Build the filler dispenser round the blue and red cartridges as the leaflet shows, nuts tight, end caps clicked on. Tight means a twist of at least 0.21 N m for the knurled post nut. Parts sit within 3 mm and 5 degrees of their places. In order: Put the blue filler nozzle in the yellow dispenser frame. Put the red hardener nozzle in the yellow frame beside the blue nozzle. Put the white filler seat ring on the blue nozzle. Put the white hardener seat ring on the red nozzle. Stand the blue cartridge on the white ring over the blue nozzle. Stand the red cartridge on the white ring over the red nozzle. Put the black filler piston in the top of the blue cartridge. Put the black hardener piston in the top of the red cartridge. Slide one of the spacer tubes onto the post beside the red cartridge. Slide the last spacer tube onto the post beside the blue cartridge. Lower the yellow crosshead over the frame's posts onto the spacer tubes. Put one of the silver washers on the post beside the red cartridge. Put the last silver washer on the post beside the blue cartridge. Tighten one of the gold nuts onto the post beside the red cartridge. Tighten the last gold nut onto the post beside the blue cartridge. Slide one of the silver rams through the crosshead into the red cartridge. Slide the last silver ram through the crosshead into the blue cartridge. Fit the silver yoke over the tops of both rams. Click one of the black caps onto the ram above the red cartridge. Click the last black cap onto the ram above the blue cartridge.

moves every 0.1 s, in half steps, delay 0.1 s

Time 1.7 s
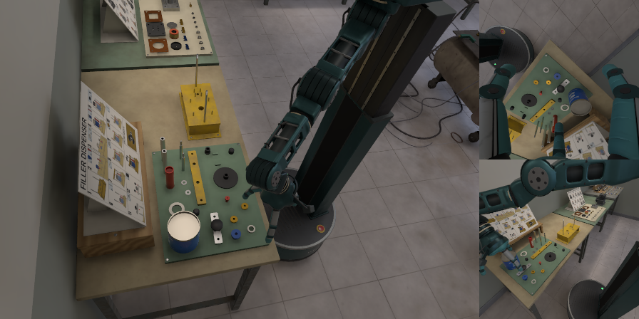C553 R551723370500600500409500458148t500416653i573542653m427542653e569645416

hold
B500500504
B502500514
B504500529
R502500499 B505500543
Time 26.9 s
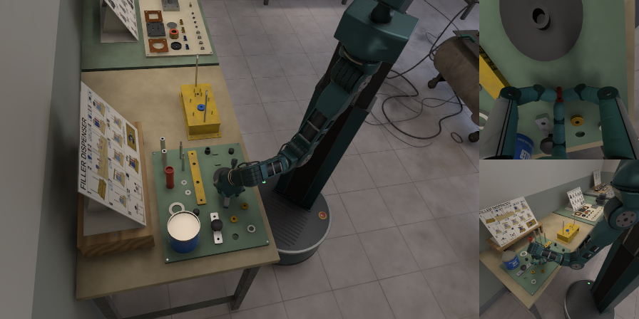C553 R527795420500600500578500438012t500487636i513507637m487508637e589754451

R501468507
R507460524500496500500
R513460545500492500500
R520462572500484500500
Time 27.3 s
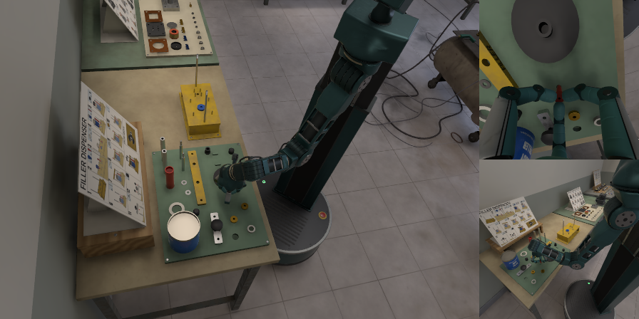C553 R528789423500600499580500440012t500487636i512507637m487508637e589754452

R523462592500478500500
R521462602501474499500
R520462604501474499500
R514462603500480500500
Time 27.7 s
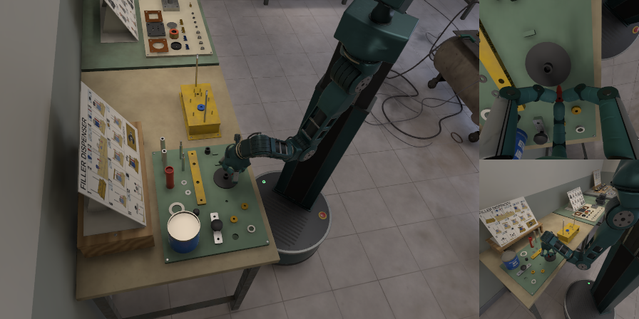C553 R532781442500600499588499453012t500487636i512507637m487507637e596758461

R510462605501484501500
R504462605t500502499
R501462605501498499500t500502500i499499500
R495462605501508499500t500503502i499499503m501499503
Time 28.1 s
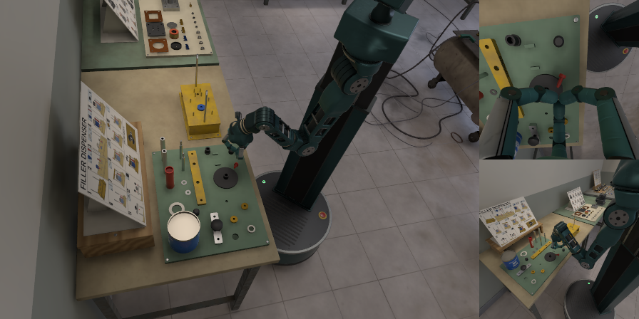C553 R534773464500600499592500461003t500489634i508505634m492505634e599759468

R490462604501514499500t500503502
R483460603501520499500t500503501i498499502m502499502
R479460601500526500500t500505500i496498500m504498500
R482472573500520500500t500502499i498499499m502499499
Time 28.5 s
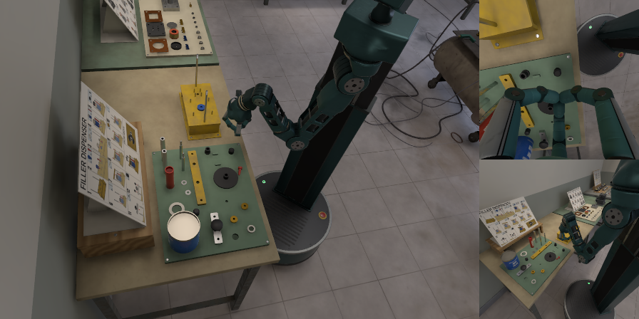C553 R532765485500600499588499452001t500492637i507504637m492504637e592757473

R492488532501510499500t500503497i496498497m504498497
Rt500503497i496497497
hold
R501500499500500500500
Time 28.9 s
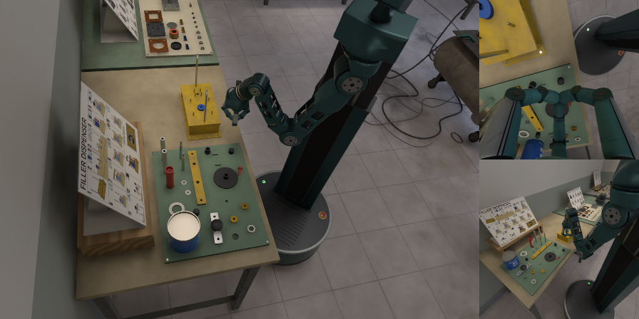C553 R530762492501600499584499446000t500492637i507504637m492504637e586755477

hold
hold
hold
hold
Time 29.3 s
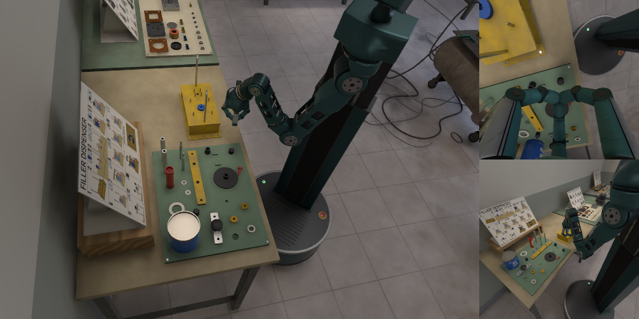C553 R530762492501600499584499446000t500492637i507504637m492504637e586755477

Rm504498498
Rt500496504i502501504m498501504
Rt500477515i522513516m478513516
Rt500452519i542524520m453527519
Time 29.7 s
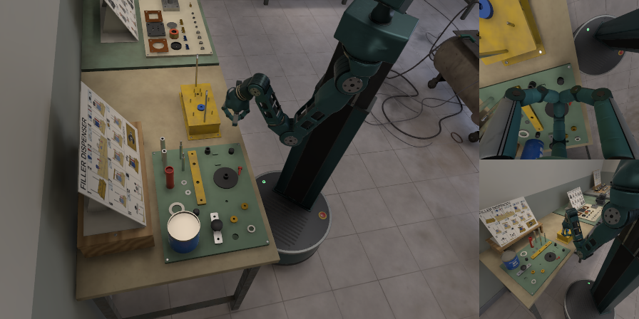C553 R530762492501600499584499446003t500490640i508505640m491505640e586755477

Rt500437511i556532511m445532511
Rt500450501i545526500m461522501
Rt500471496i528516495m476514496
Rt500488497m488507497
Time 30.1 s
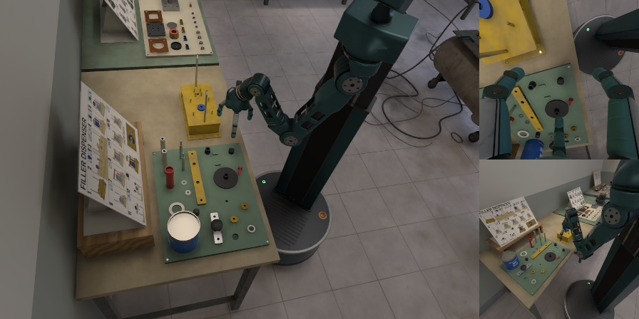C553 R530762492501600499584499446133t500424655i565538655m437537655e586755477

Rm493504498
Rt500498499
hold
hold
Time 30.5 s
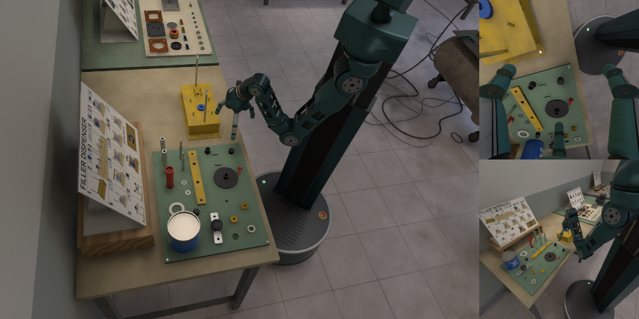C553 R530762492501600499584499446148t500416653i573542653m427542653e586755477

R500494500
R500482500e500482500
R500468500e503466500
R500456500e503454500
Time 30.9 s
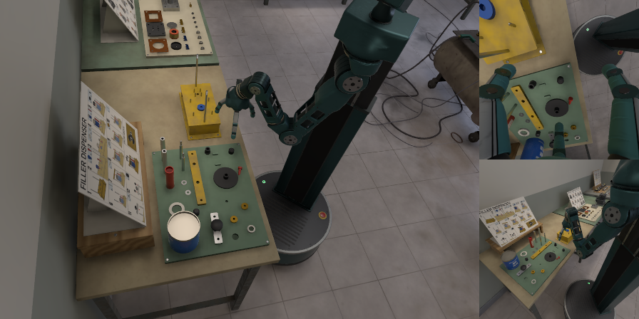C553 R530760492501600499584499446148t500416652i573542653m427542653e585754477

R500448500e496452501
R500442500e490450501
R500448500e493452501
R500454500e499456501
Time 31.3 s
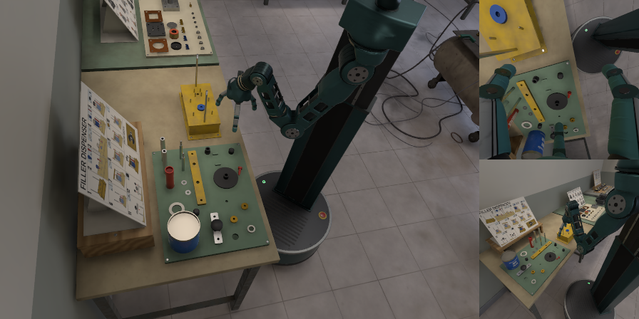C553 R530749492501600499584499446148t500416652i573542653m427542653e585745477

R500456500e500456500
R500456500e500456500
R500456500e500456500
R500458500e500456500
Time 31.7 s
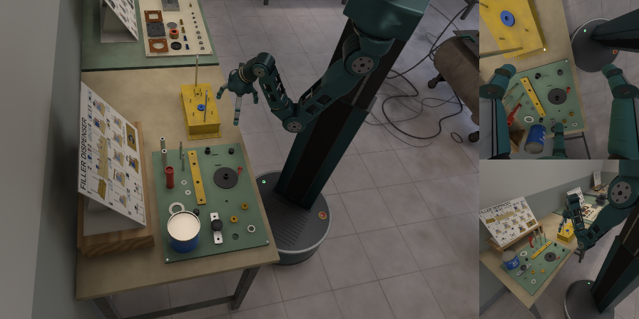C553 R530740492501600499584499446148t500416652i573542653m427542653e584735477

R500458500e503458500
R500456500e500456500
R500458500e501456499
R500456500e500456500
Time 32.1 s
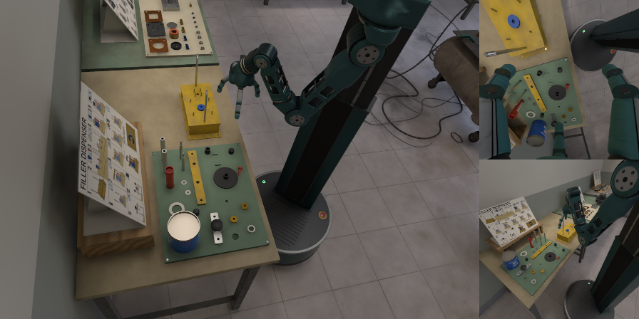C553 R530731492501600499584499446148t500416652i573542653m427542653e584726477

R500460500e504458499
R500470500e511462497
R500484500e510476499
hold
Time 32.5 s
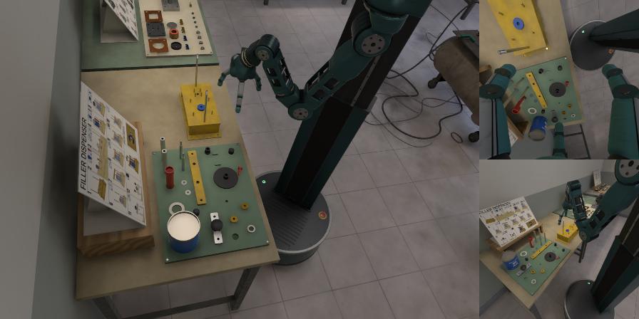C553 R530724492501600499584499446148t500416652i573542653m427542653e585718477

hold
R501502499t500501500
R510510499500508500500t500507500i495497500m505497500
R521522499500516500500t500513500i490494500m510494500
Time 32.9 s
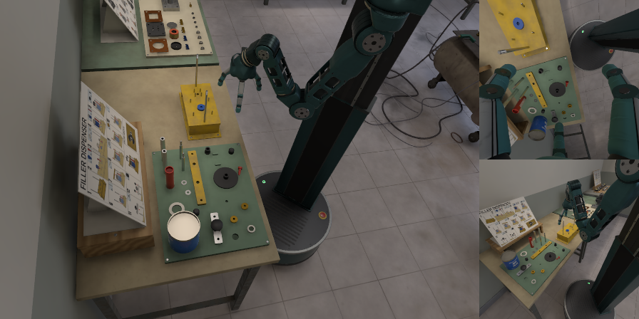C553 R530724492501600499584499445148t500417652i573542653m427542653e586717477

R534538495500526500500
R543550489500532500500t500508500i492495499m509495499
R543556478501534501500t500505500i491495499m509495499
R532558467501534501500t500504500i491495500m509495500
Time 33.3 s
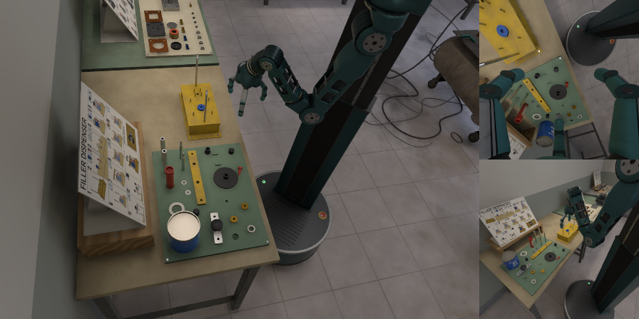C553 R537732490501600499572499430122t500430653i560535653m440535653e595720475

R509568452500536500500t500505500i490494500m510494500
R488574442500538500500t500507500i490494500m511494500
R474574442501538499500t500508500i490494500m510494500
R470570446500540500500t500508500i490494500m510494500
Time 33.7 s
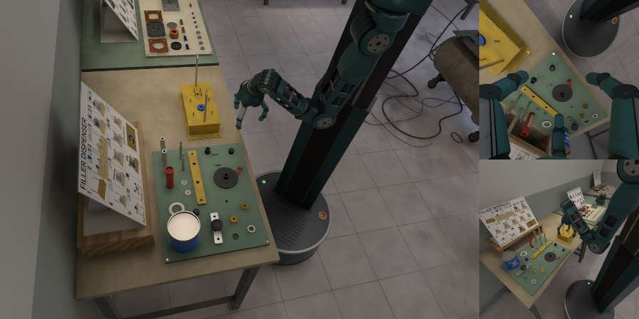C553 R539747480500600499551500414099t500438653i548528653m452528652e605721472

R467568449500540500500t500508500i490494500m510494500
R470566449500540500500t500508500i490494500m510494500
R475566446500538500500t500508500i490494500m510494500
R488568445499536501500t500510500i489494500m510494500
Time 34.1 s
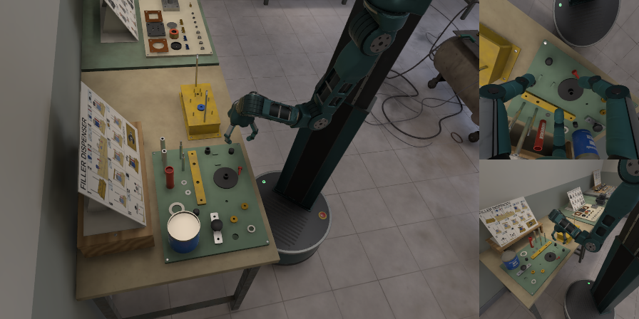C553 R532761470500600500525500403074t500448653i537521653m464521653e599720469

R511570451499536501500t500512500i489494500m511494500
R533568462499536501500t500512500i489494500m511494500
R547566477500536500500t500512500i490494500m510494500
R548564489500532500500t500513500i495497500m505497500
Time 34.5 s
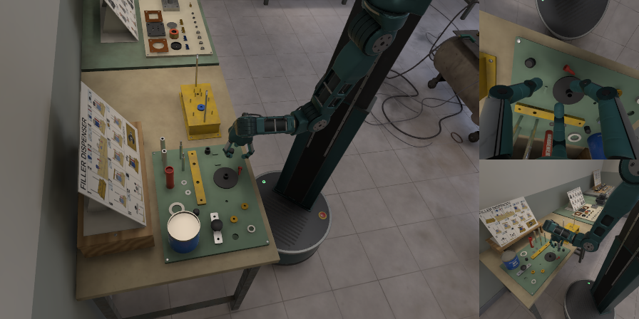C553 R535775460500600500500500400045t500462653i524514653m476514653e597720466

R533558496500520500500t500513500i496498500m504498500
R516548499500508500500t500504499i497499499m502499499
R504526499t500503498i493496497m507496497
R500508500t500503500i499499500m501499500
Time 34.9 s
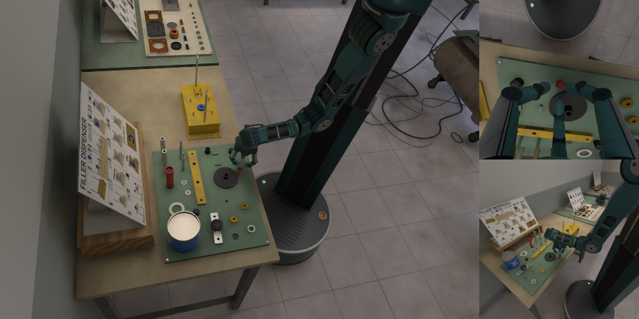C553 R541786460500600500488500401029t500474652i519511652m481511652e600720467

Rt500502500i499499500m501499500
Rt500504499i496498498m503498498
R499502499t500501501i502501501m498501501
R496516499500502500500t500501500i499500500m501500500
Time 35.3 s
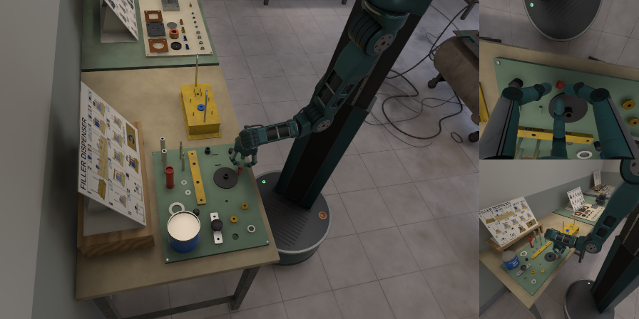C553 R541786460500600500488500401021t500478651i515508651m485509651e600720467

R494530497t500503499i497498499m504498499
R496536499t500501500i501501500m499500500
R499532499i503502501m497502501
R500528500499500501500
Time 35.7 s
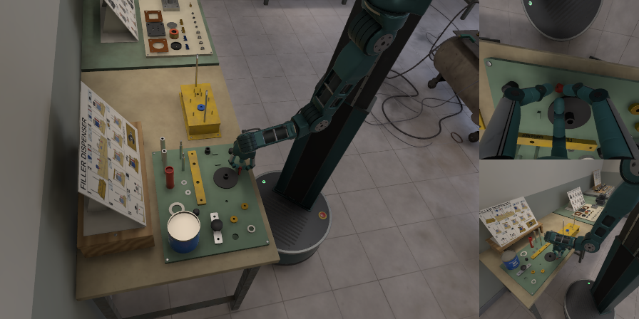C553 R540792459500600500487500401020t500479652i515509651m485509651e598720466

R500524500
R500514500
R500506500
hold
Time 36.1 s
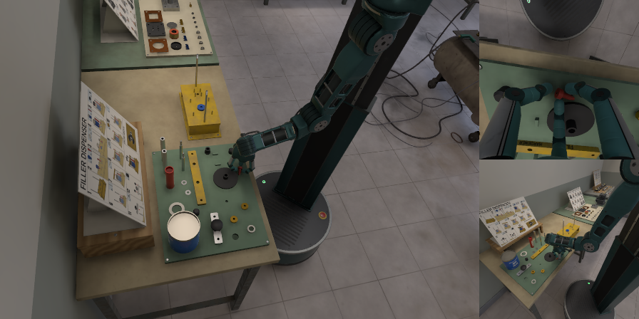C553 R540796459500600500487500401025t500479652i518510652m482510652e597720465

hold
R500500500t500502500i498499500m501499500
Rt500504500i496498500m503498500
R500500497t500504500
Rt500504500i496498500m504498500
R500500497t500504500i496498500m504498500
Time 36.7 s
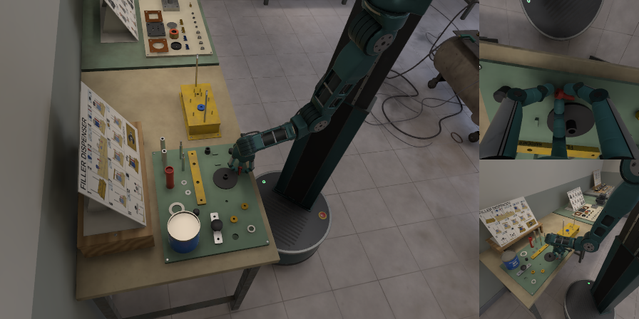C553 R540796459500600500487500401019t500482652i515509652m484509652e597720465

Rt500504500i496498500
R499496499t500504500i496498500m504498500
R500492500t500501500i499500500m501500500
R500486500t500503498i495497497m505497497
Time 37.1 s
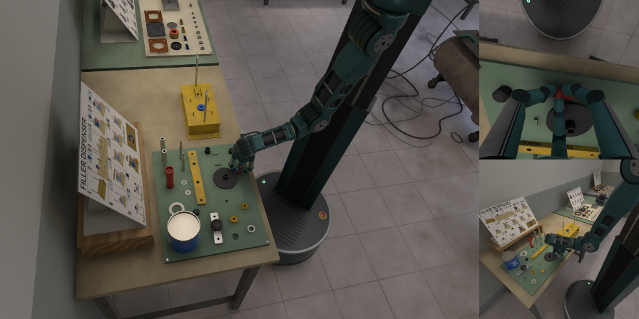C553 R540796459500600500487500401012t500486653i512507653m487507653e597720465

R501482501t500505497i493496496m507496496
R500480500i493496496
R500480500
R500478500
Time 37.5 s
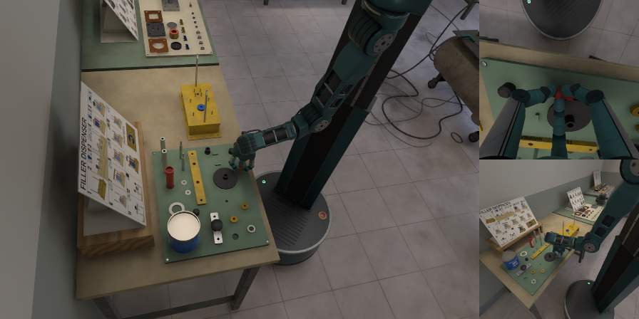C553 R540793459500600500487500401010t500486652i511506652m488507652e598720466

R500480500
R500486500
hold
R500500500
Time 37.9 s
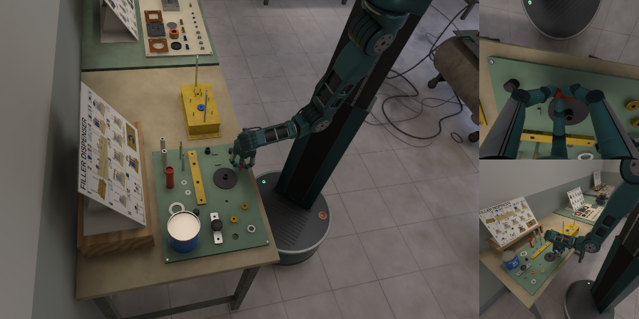C553 R540789459499600500487500401010t500486652i511506652m488507652e599720466

hold
R499498499
R497492497504494499500
R494484494511488497500
R492474491518482499500
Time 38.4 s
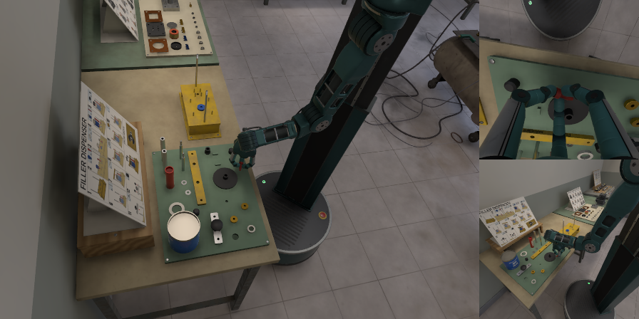C553 R540788459500600501488501401010t500486652i511506652m488507652e598720466

R492468489524478499500
R490466487527474499500
R492468489528472500500
R489468489528472503500
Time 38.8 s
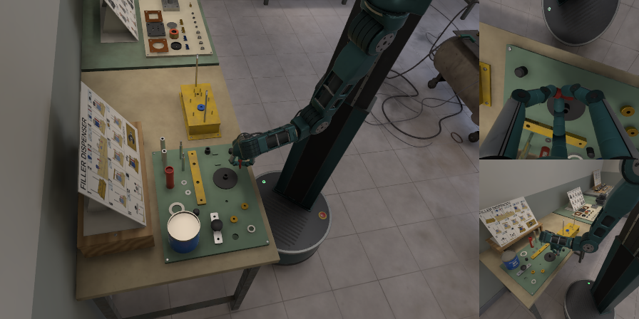C553 R539782457500599516503516401010t500486652i511506652m488507652e596719462

R492468489527472505500
R493470490527472505500
R493472490527472508500
R493472490528472509500
